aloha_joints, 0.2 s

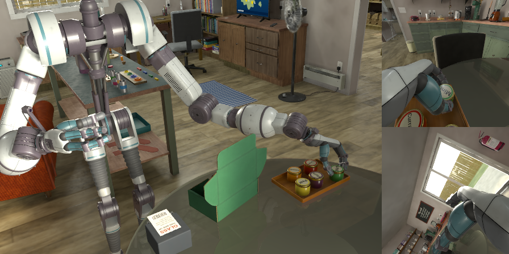R joints 25 33 -5 113 89 -28 50, 688 -171 486, 20 96 17, 97 -22 6, 119, tips 21 -14 152, 30 130 154, 6 130 155. L joints 36 23 18 65 -15 -56 82, 758 717 51, 50 0 -87, 0 -100 0, 49, tips 22 -23 153, 30 -92 155, 6 -93 154. Torso joints 550. Camera 1587 -345 881, -81 40 -43, 48 88 -8
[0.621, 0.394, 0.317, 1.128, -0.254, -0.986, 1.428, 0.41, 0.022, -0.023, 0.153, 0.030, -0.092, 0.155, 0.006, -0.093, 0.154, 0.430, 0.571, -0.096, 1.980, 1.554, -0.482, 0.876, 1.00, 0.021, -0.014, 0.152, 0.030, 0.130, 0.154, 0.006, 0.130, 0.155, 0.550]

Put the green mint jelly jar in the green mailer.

[0.620, 0.395, 0.319, 1.144, -0.251, -1.000, 1.422, 0.28, 0.025, -0.055, 0.145, 0.029, -0.071, 0.150, 0.006, -0.080, 0.151, 0.429, 0.571, -0.095, 1.980, 1.555, -0.482, 0.875, 1.00, 0.021, -0.014, 0.152, 0.030, 0.130, 0.154, 0.006, 0.130, 0.155, 0.550]
